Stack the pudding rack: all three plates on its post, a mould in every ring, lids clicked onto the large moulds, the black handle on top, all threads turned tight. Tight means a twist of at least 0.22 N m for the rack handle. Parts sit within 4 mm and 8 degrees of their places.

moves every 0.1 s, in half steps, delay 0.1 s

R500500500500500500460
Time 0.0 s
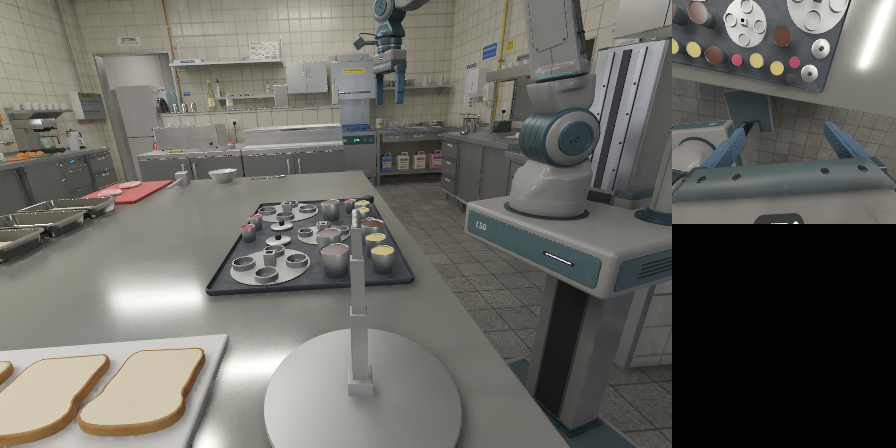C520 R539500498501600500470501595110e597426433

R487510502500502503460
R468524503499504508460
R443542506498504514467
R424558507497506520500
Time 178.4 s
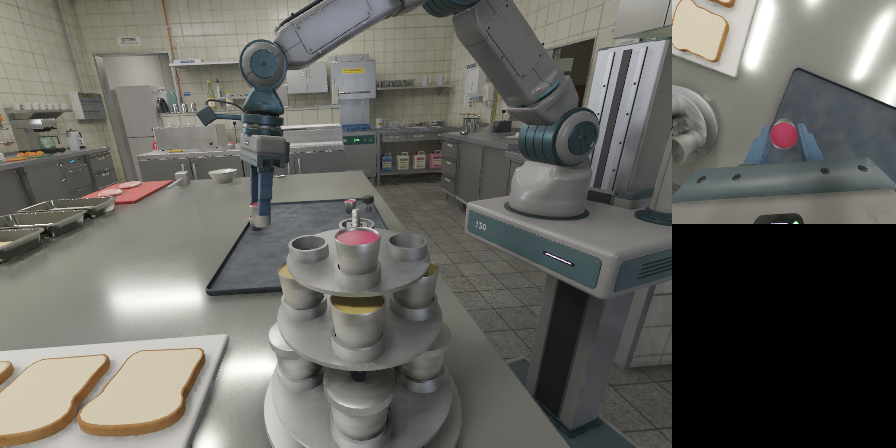C520 R465542387488599494453500588036e551451411

R541458398
R542460400
R542460400
R541458398
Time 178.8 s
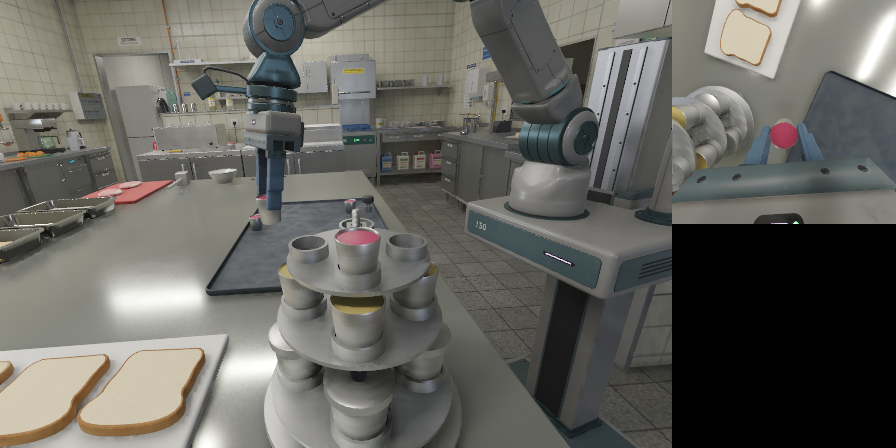C520 R473534366488599494453500588036e557448403

R541458398
R542460400
R542462400499498498500
R542464400
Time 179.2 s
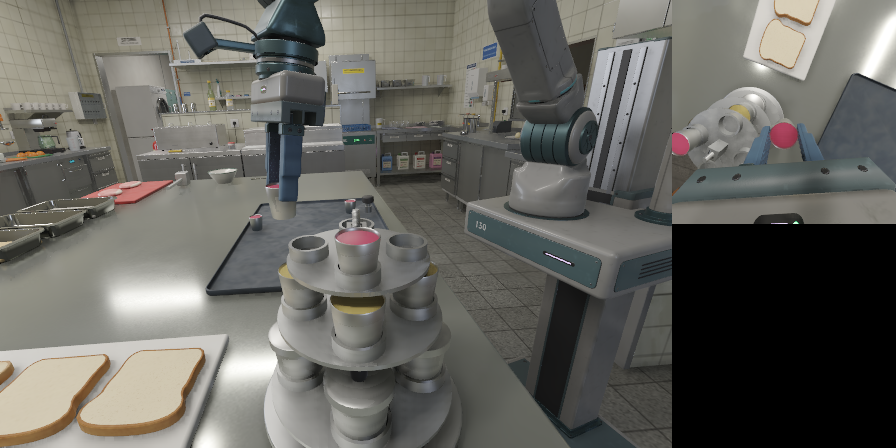C520 R483524342488599494453500588036e562448392

R537478410
R528500429
R517512454
R508508480
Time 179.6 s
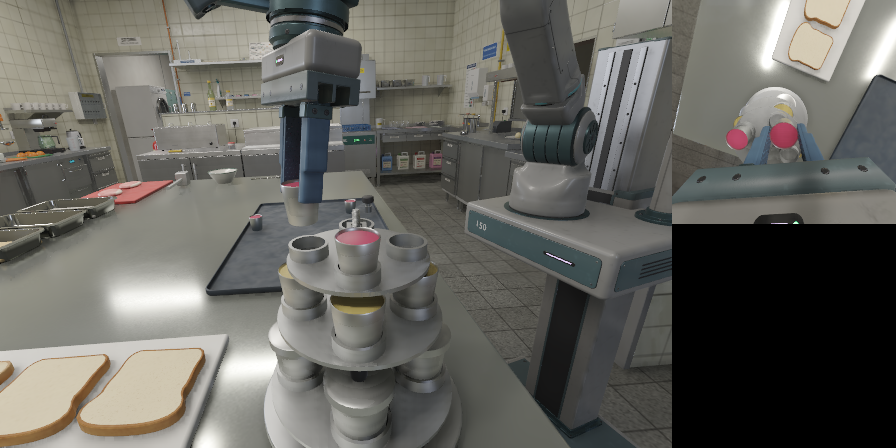C520 R488522327489599494453500588036e563451386

hold
hold
hold
R498510501
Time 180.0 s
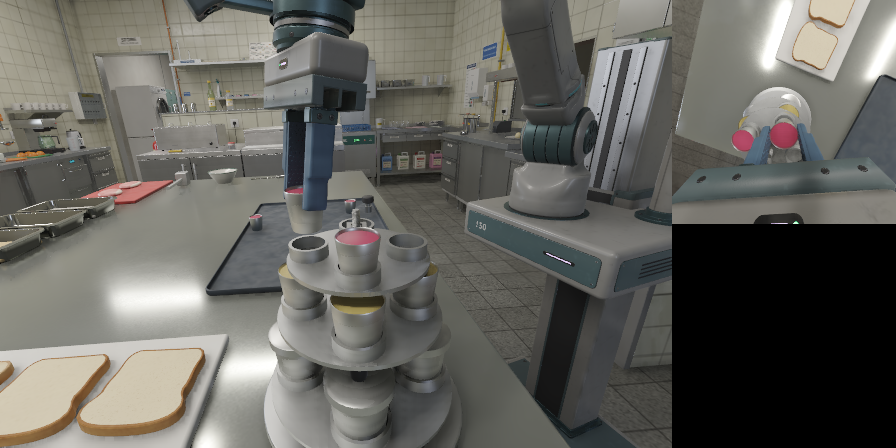C520 R489523326489599493453501588036e564451385

R500518503
R498524501
R500524500
R500522500
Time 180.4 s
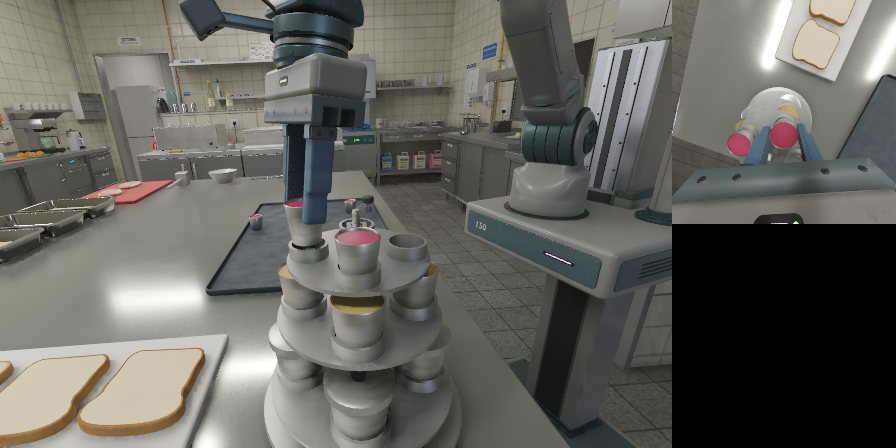C520 R489527326489599493453501588036e563452384

R500516500
hold
R501502502
hold
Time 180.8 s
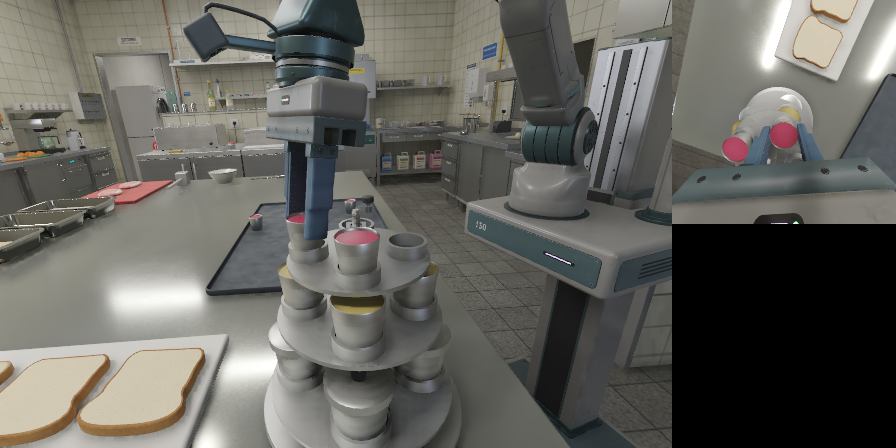C520 R489529326489599493453501588036e563452384

hold
hold
R500500500500500500517
hold
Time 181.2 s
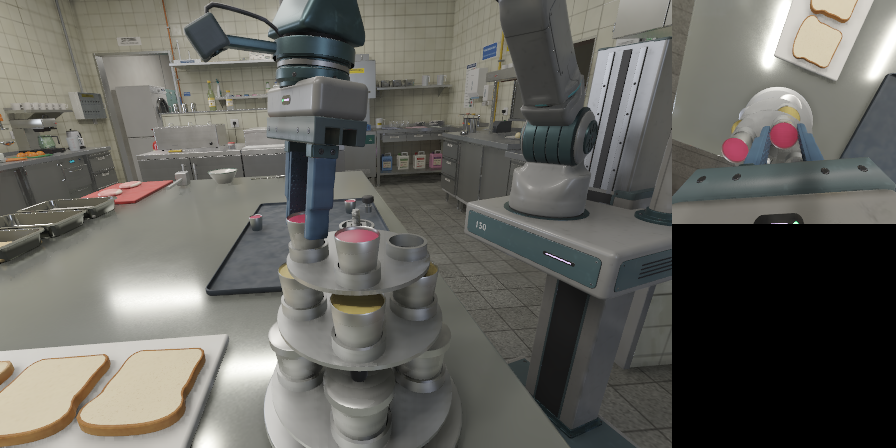C520 R489529326489599493453501588041e563452384

hold
hold
R500496500
R498476501
R497452507
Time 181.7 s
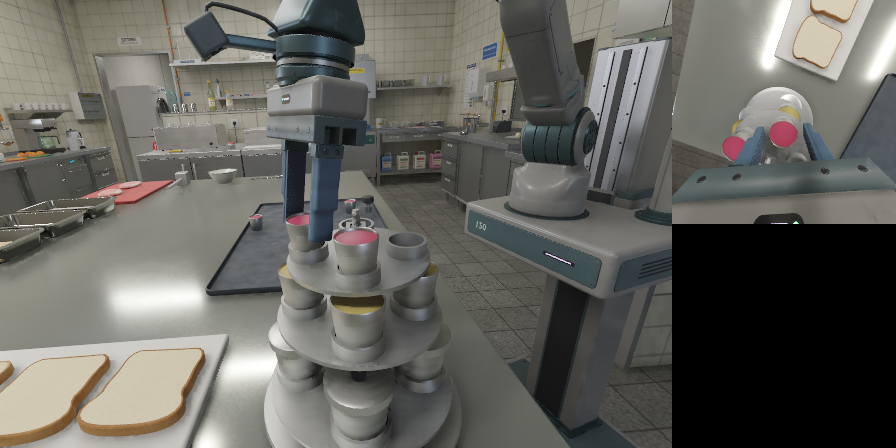C520 R489528326489599493453501588053e563452384

R488436525
R480436548
R469462574
R462492593
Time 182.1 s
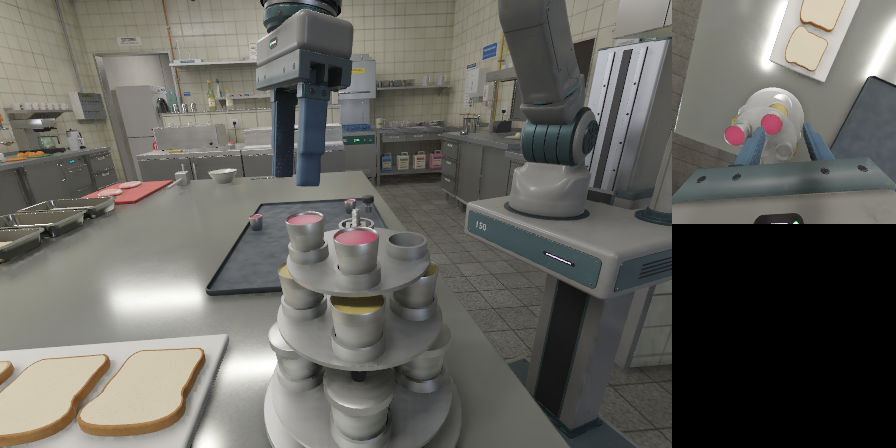C520 R486516333488599493452501588053e563450388

R461516601
R463526600
R465532600
R465532600
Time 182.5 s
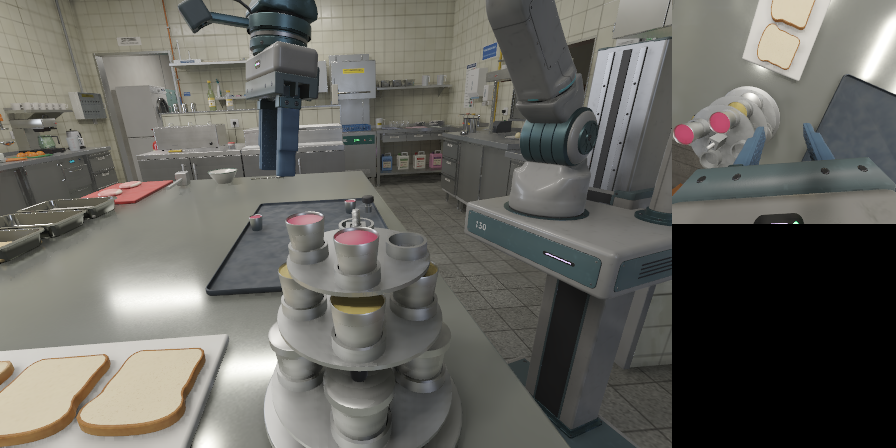C520 R477521356489599493453501588053e561446399

R467532602
R468534601
R467534599
R467536599
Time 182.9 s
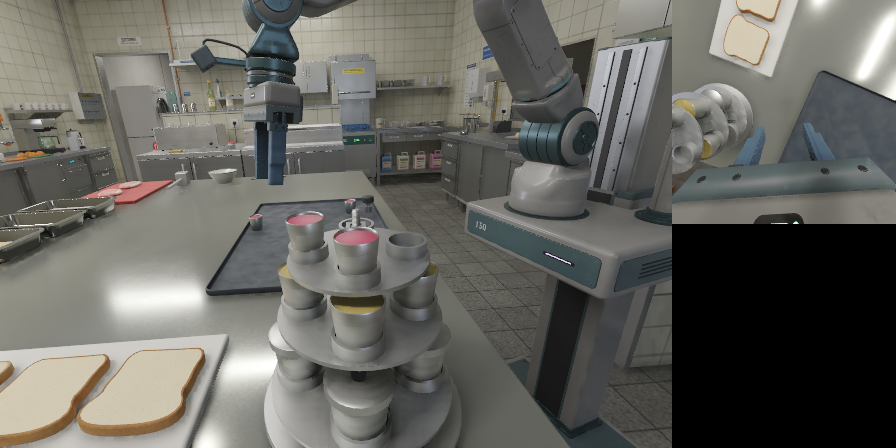C520 R472527375489599493452501588053e559446406

R467536599501502502500
R467534599
R467532599
R467534602
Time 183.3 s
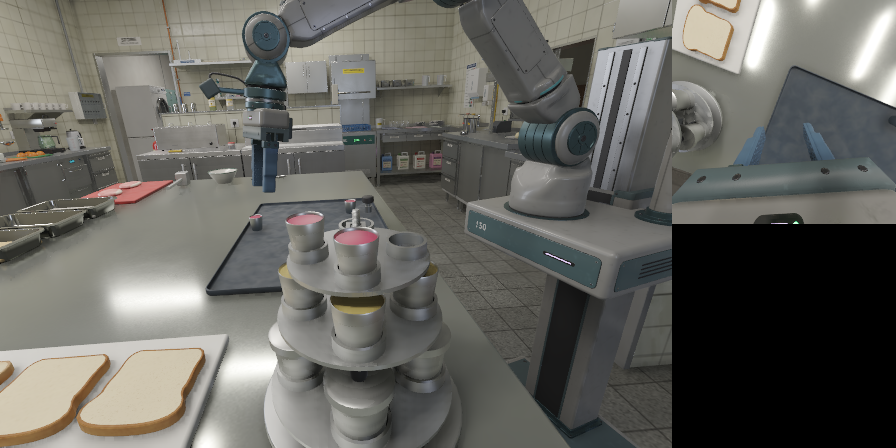C520 R465534395488599493453501588053e555447413

R467534602
R467534599
R467534599
R467534599
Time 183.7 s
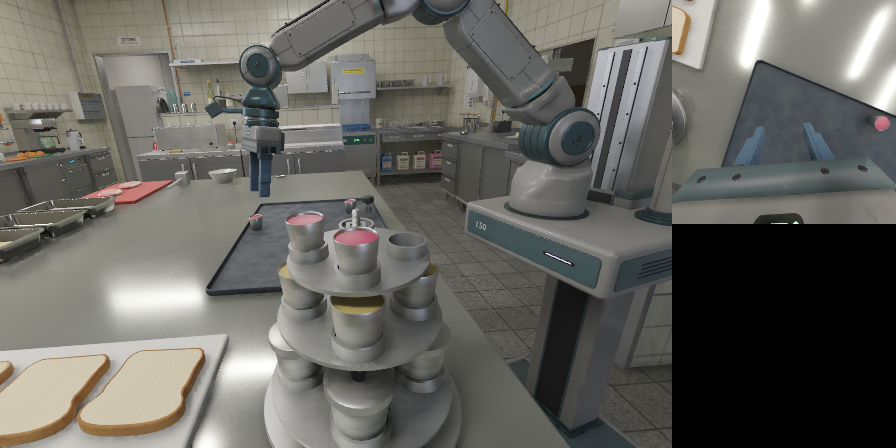C520 R457542419488599493453501588053e547454425

R468534601
R467534599
R467534599
R467534599
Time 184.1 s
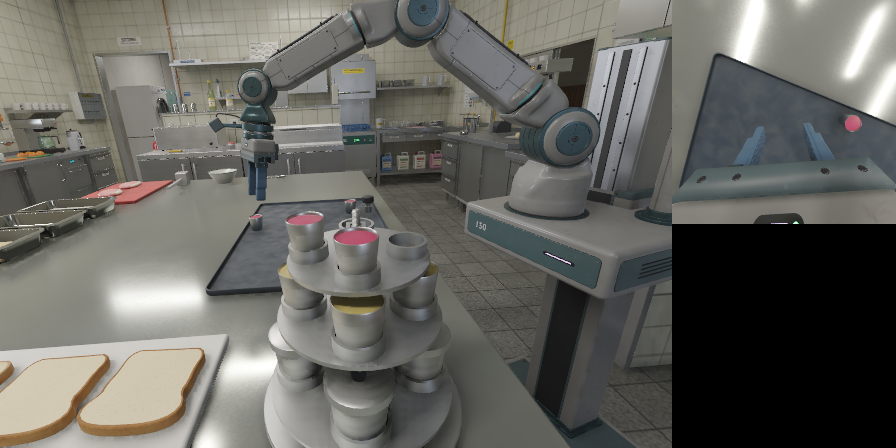C520 R450550440489599493453501588053e540462435

R467534599
R469536598
R469538595
R472538588
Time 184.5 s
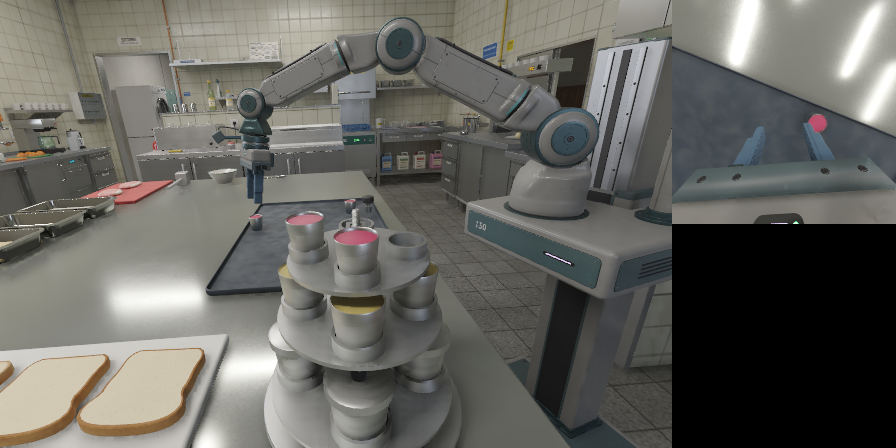C520 R444557461488599493453501588053e533476446

R478544567
R486544542
R492530520
hold
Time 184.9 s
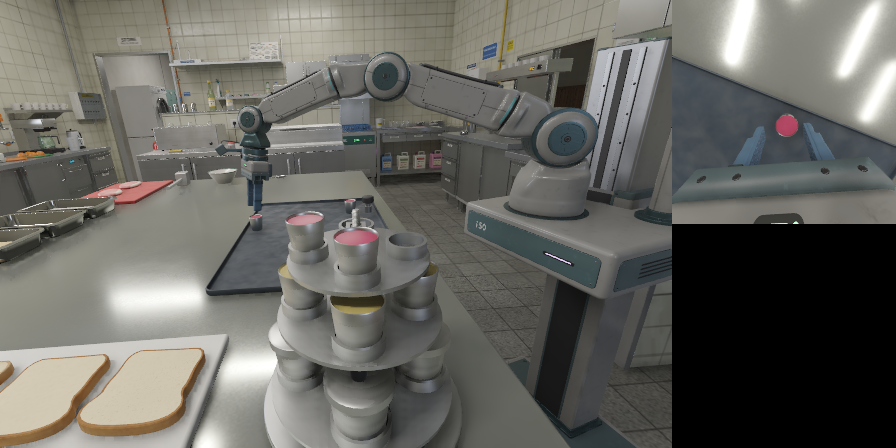C520 R441565471488599493453501588053e530487451

hold
hold
hold
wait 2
R500500497
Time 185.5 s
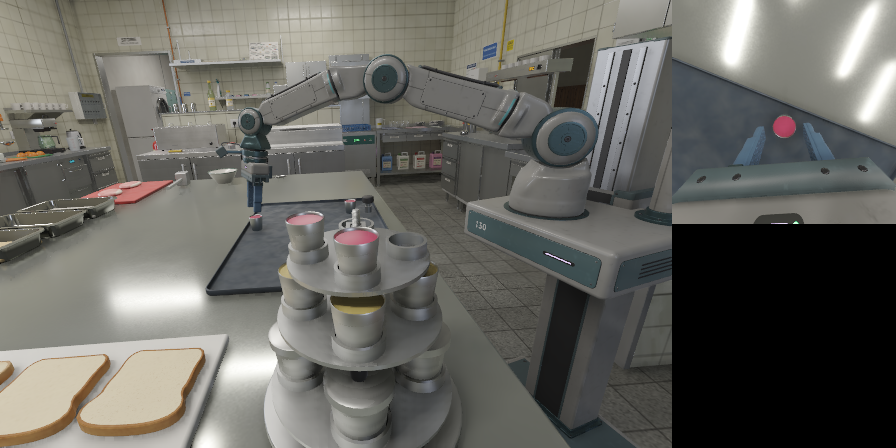C520 R441565471488599493453501588053e530487451

hold
hold
hold
R500516503502500499500
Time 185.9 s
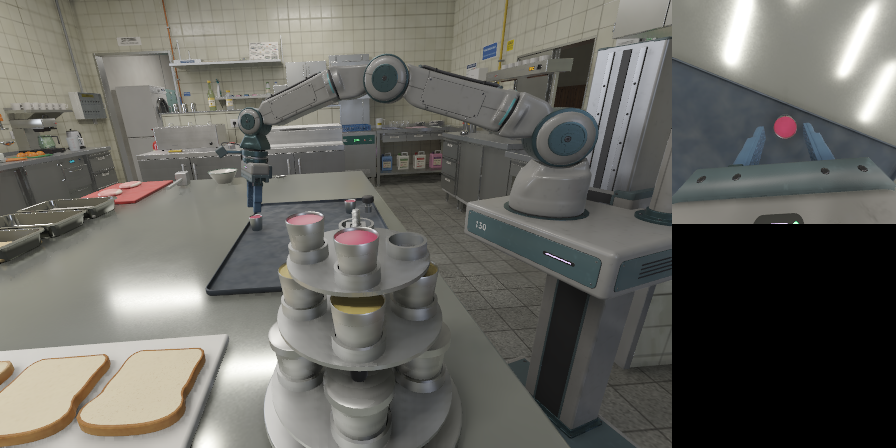C520 R441565471488599493453501588053e530487451

R500530503
R500538503
R501532502
R501526502
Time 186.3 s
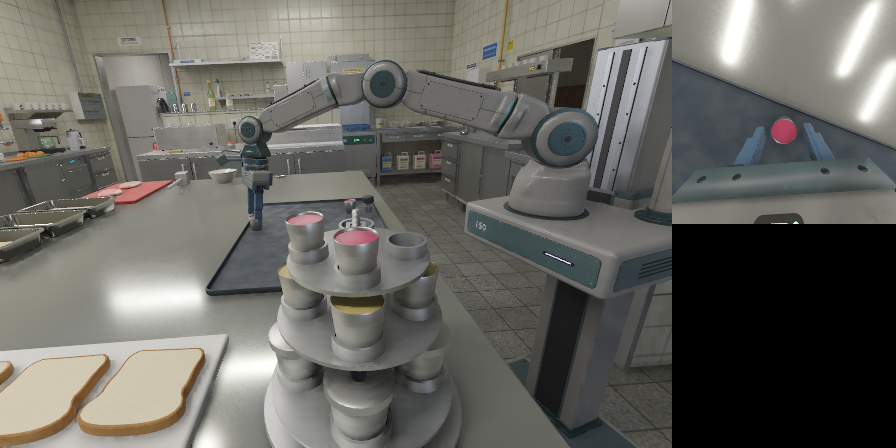C520 R441572471489599494453500588053e529490452

R500516500
R500508500
hold
hold
